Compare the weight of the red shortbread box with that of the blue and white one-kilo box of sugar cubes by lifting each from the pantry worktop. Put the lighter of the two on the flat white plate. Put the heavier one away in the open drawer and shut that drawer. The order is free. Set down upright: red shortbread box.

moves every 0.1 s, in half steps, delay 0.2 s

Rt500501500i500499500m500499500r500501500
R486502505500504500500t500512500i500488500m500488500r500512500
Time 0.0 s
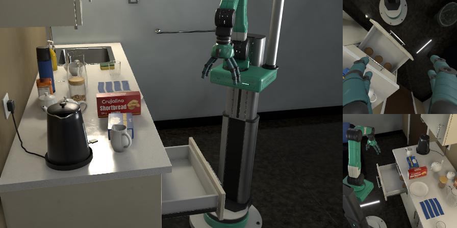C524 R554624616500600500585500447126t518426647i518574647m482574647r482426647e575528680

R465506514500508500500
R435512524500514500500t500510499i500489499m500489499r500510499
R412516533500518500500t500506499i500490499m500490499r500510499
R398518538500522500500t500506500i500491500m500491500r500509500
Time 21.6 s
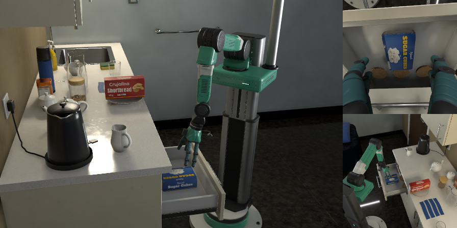C524 R523722618473596496520501402126t518426646i518575647m482574647r482426647e544588634

R616502527500492504500
R614506527498490502500
R600530524498490500500
R581558521500494498500
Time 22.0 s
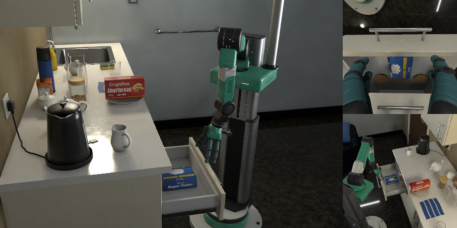C524 R546721624469595494525502403126t518426646i518574647m482574647r482426647e563586627

R537580510500500496500
R494582498500506498500
R459558490498508498500
R449524487496508500500
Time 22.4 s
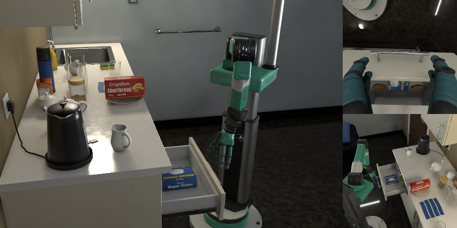C524 R559733627470595493527501404126t518426646i518574647m482574647r482426647e577596621

R437504484494506508500
R425502484495502516500
R406504475493500524500
R394506474494500526500m500499500
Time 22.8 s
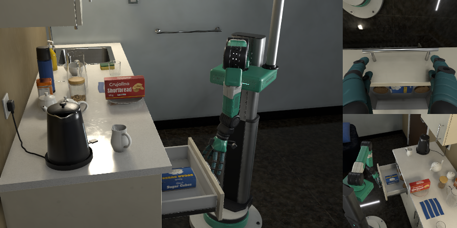C524 R549739624467594493522500403126t518426646i518574647m482575647r482426647e569604621

R392506474494500528500
R392504474492500531500r500500499
R392504474492500531500m500498499
R392504474492500531500m500498500
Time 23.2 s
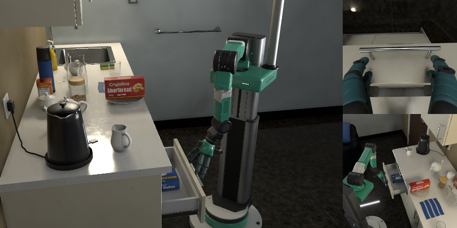C524 R528740620451586489522500403126t518426646i518574647m482575647r482426647e559609623

R394506476494500530500
R396506476494500528500
R398504476495500522500
R403502478497500514500r500500501
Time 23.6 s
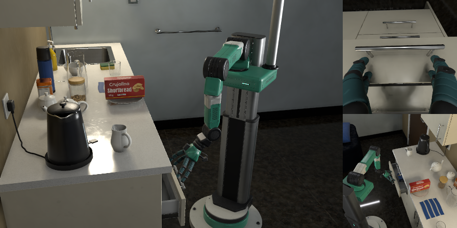C524 R506741615434574485523500403126t518426646i518574647m482574646r482426646e550618626

R421500483
R441500487498500502500r500501501
R459500490m500499501
R467500492
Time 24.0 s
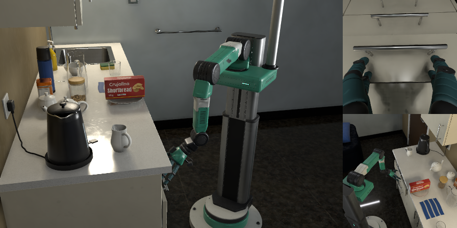C524 R488741611428567484522500403126t518426646i518574647m482574646r482425646e540624631

R478502493
hold
Rm500499500
hold
